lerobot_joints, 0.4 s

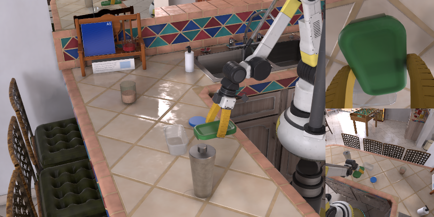R joints -50 16 144 -2 72 5, 348 366 78, 23 22 -95, -70 71 0, 94. Torso joints 168. Camera -186 1740 1001, 43 -76 -48, -88 -46 -5
{"j1.pos": -49.9, "j2.pos": 15.7, "j3.pos": 144.4, "j4.pos": -1.7, "j5.pos": 71.5, "j6.pos": 5.5, "grip.pos": 85, "t1.pos": 167.6}

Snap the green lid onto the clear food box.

{"j1.pos": -47.8, "j2.pos": 3.8, "j3.pos": 123.7, "j4.pos": 1.0, "j5.pos": 70.9, "j6.pos": -2.9, "grip.pos": 76, "t1.pos": 167.6}
